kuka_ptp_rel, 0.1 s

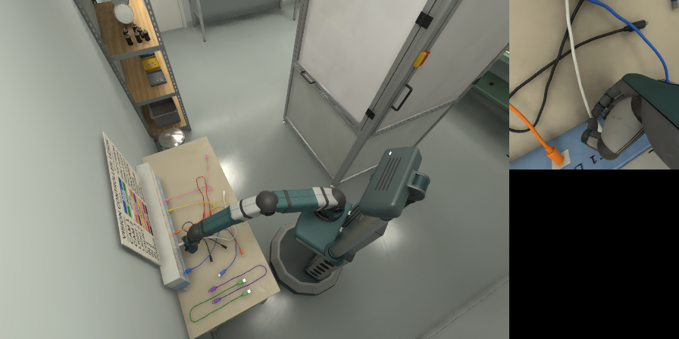R joints -48 64 60 31 -124, 587 522 43, 80 14 -58, -59 33 -74, 0, tips 18 36 106, 19 54 108, 7 43 68. Torso joints 621. Base. Camera 97 591 1283, 30 -45 -84, -82 -57 1

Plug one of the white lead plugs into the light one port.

PTP_REL {A1 -0.04, A2 0.20, A3 -0.40, A4 0.21, A5 0.04}
